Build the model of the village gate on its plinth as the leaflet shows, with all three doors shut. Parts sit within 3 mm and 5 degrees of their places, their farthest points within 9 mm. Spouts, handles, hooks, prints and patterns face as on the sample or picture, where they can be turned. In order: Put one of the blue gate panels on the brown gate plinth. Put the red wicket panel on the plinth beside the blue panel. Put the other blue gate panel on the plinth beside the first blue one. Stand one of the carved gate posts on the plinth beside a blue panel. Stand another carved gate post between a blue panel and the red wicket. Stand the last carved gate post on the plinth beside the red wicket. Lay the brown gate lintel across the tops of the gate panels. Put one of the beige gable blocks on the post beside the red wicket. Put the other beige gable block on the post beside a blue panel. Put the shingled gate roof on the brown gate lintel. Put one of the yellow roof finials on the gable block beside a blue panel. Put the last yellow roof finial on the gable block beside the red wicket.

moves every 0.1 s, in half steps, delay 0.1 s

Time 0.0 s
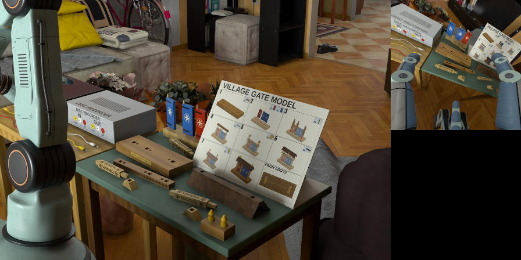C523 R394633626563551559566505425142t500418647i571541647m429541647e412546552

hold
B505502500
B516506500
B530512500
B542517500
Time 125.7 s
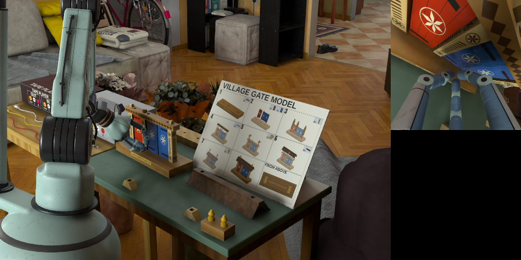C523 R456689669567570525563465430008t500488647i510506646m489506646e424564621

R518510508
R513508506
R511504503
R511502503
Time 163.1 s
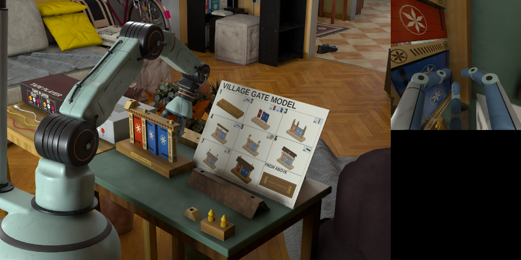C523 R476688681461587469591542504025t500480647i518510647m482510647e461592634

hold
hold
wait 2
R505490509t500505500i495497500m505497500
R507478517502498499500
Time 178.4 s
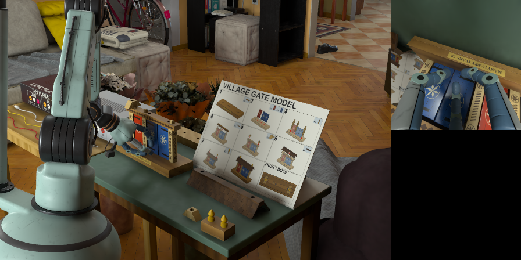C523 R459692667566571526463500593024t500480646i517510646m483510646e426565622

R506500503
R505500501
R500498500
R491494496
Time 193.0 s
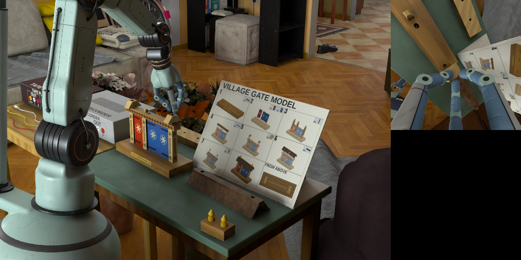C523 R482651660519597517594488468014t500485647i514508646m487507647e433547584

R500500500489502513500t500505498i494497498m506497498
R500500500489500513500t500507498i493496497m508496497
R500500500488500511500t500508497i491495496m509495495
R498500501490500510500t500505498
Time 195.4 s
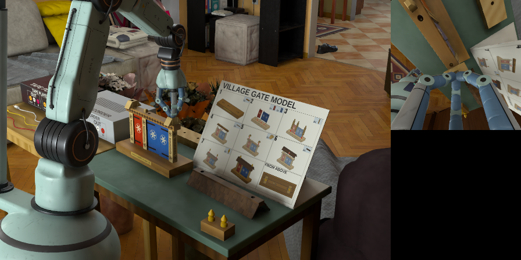C523 R481655659501600500595499469000t500491645i507504645m494503645e440551594

R500476500t500502499i496498498m504497497
R500482500t500498502i502502502m497502502
hold
hold
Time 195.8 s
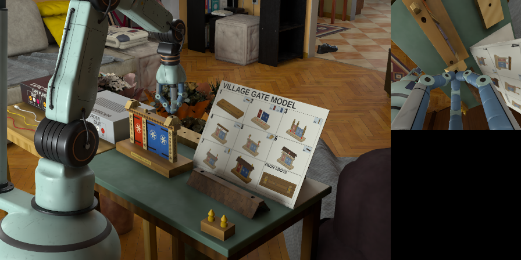C523 R481652659501600501595499469003t500490646i508505646m492504646e439550592

R500500500
hold
hold
R500500500501500502500
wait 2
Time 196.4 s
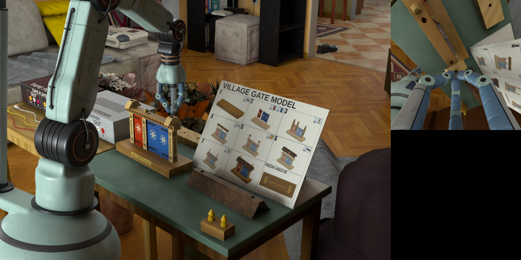C523 R481652659501600501595500469005t500489647i509506646m491505647e439550592

R500506500
R502512499502500499500
R502516499
R500516500
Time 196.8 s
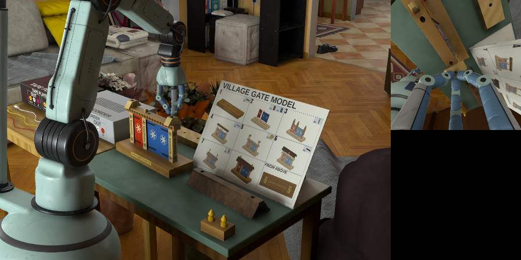C523 R482654659501600502595500469005t500489647i509506646m491505647e439551593

R500518500
R500518500
R500526500t500499500
R502532499
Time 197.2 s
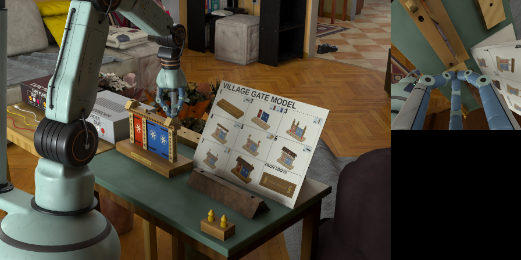C523 R481655659501600502595500469003t500491646i509506646m493505646e439551593

R502532499497500499500i501499501m497501501
Rt500498502
Rm496501502
Rt500497503
R502528499m495501503
R502516499
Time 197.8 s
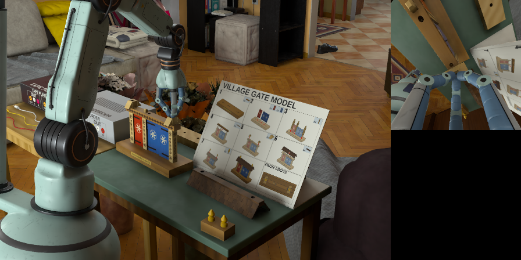C523 R481656659501600502595499469003t500491645i508506646m493505645e439551593

R502504499500500500500t500496503i502499502m494501503
R500490500t500496503
R500480500i502500501m494502502
R498482501501500497500t500499500i500500499m500501500
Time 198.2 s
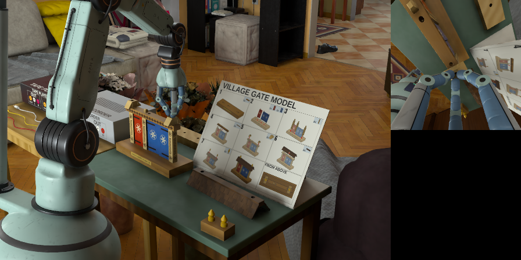C523 R481653659501600502595500469009t500487648i510505648m488506648e439550592

R500492500t500502498m502500498
Rm503499498
Ri499501500m502499499
hold
R500506500498500501500m501500500
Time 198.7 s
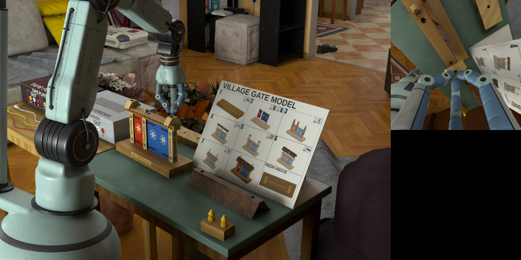C523 R481652659502600503595499469006t500489646i510505647m490506646e438550591

R502512499497500502500
R503516501
R501520502
R500520500
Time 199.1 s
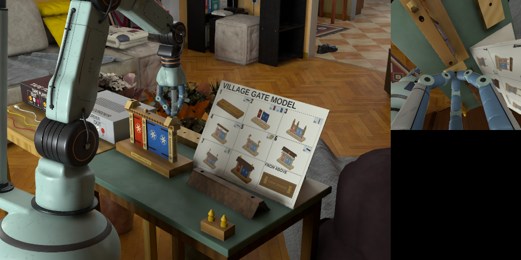C523 R482655659501600501595499469006t500489646i509506647m490506646e440551593

R499522498
R500530500t500499501
R502538499i500499500
R502538499m498500502
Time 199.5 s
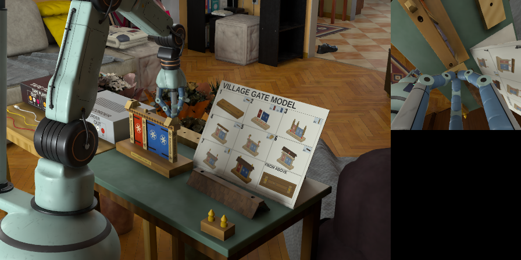C523 R481656659501600502595499469004t500491645i510507647m493506645e440551594

Rt500497503i499497499
Rm497499503
Rt500496504i498497499m496499503
Ri498496499
R500538496t500495504m495499503
R498538492t500494505m495499504
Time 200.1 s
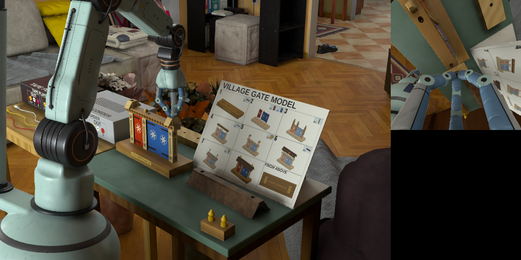C523 R481656659501600502595499469004t500491645i510507647m493506645e440551593

Ri497496499m494499504
Ri497496499
Rt500493504i497496498m493499503
Rm492499503
Rt500492505
Ri496496498m491499504
Rt500491505
Rm490499504
R501536497t500485504i500498497m486502503
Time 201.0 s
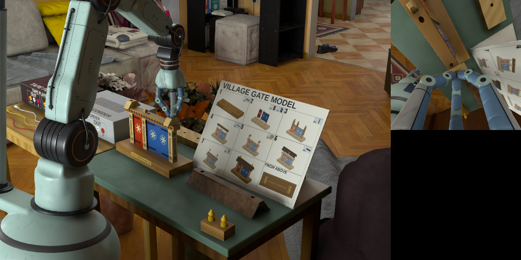C523 R481655659501600502595500469003t500491646i510505647m493505646e439551593

R499516498498500501500t500478504i505502497m480505503
R500492500500500500500t500477504i506503498m478506503
R499478505t500478504i507505501m480508503
R500472512502500499500t500500499m493505501
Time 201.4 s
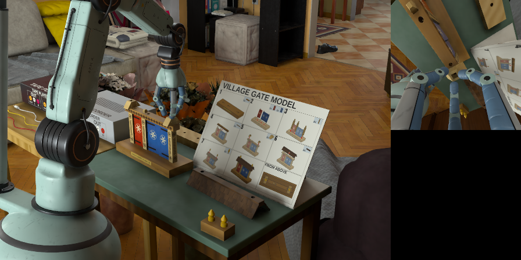C523 R481653659501600502595500469034t500469650i515508645m474510649e439550592

R505484529504496500500t500509497m506501498
R512502553508490502500t500511497m510499498
R515522574508484507500m509498498
R514540584508480509500
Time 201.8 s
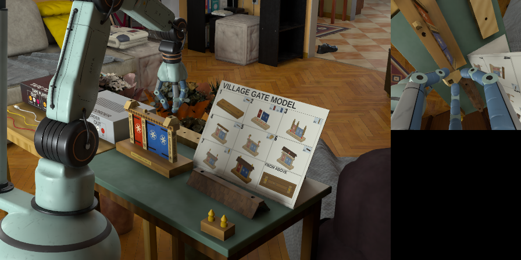C523 R483653670498600507597503476026t500479647i517509646m480511647e442553598

R509562576498476520500
R501578562486472529500
R493592543474474536500
R484594525466478538500
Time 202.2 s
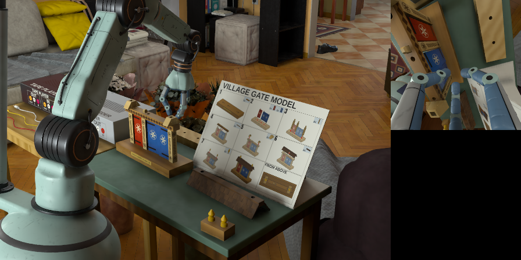C523 R482672683475596490597525494024t500480647i518509646m482510647e454571619

R481588511465482536500
R481576499473488529500
R480558486485494518500
R483540478
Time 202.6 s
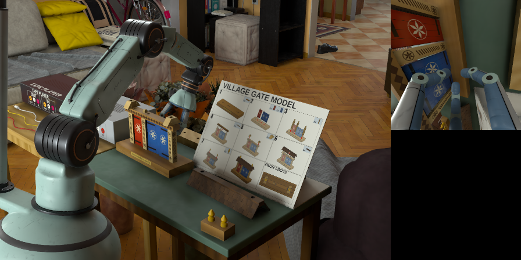C523 R478686682460587472591541496024t500480647i518509646m482510647e462591632

R490518483
R497506495500500500500
hold
hold
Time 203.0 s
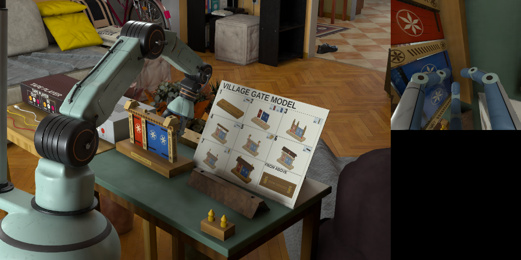C523 R476688680460587472591541496024t500480647i518509646m482510647e462591632

hold
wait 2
R497504495
R496508489
R495510487502500499500
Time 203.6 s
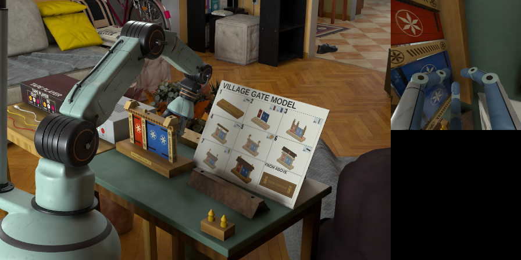C523 R476689679460587472591541496024t500480647i518509646m482510647e462590632

R493510488
R495506491
R497502495
R499500494
